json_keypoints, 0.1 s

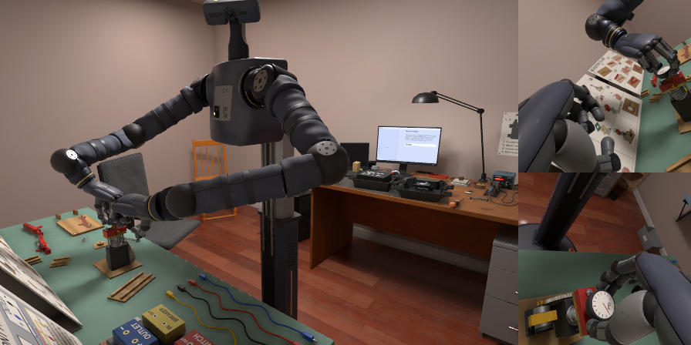R 490 -55 1017, 0 1 -100, -90 43 0, 37, tips 15 20 125, 24 72 125, 6 72 126, -10 40 66, -22 39 59. L 498 185 1072, 28 -49 -82, -41 71 -57, 11, tips 18 -28 106, 18 -66 108, 7 -43 75, -10 -40 66, -21 -39 60. Base. Camera 637 978 1383, -54 -81 -23, -83 56 -2
{"right": {"points": [490.0, -56.2, 1136.5, 515.5, -67.4, 1016.4, 464.4, -42.9, 1016.6], "thumb": [15.2, 20.1, 124.9], "index": [23.6, 72.0, 125.4], "middle": [6.4, 71.6, 125.5], "ring": [-10.3, 39.9, 66.3], "little": [-21.5, 38.5, 59.1]}, "left": {"points": [463.7, 243.8, 1170.7, 491.3, 195.8, 1063.1, 504.2, 173.5, 1081.0], "thumb": [17.6, -28.1, 106.2], "index": [17.6, -65.7, 107.7], "middle": [6.5, -43.1, 74.5], "ring": [-9.6, -39.8, 65.8], "little": [-21.5, -38.7, 59.8]}, "base": [0.0, 0.0, 0.000]}

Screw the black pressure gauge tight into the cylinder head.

{"right": {"points": [489.4, -56.6, 1136.5, 512.7, -67.1, 1016.4, 465.2, -45.2, 1016.6], "thumb": [15.2, 19.8, 123.8], "index": [23.6, 67.0, 125.4], "middle": [6.4, 66.6, 125.5], "ring": [-10.4, 40.0, 66.5], "little": [-21.3, 38.5, 59.1]}, "left": {"points": [463.1, 242.6, 1171.3, 490.7, 194.5, 1063.8, 503.4, 172.4, 1081.5], "thumb": [17.6, -27.9, 106.2], "index": [17.7, -65.2, 107.7], "middle": [6.5, -43.2, 73.8], "ring": [-9.7, -40.0, 65.5], "little": [-21.3, -38.7, 59.9]}, "base": [0.1, 0.0, 0.000]}
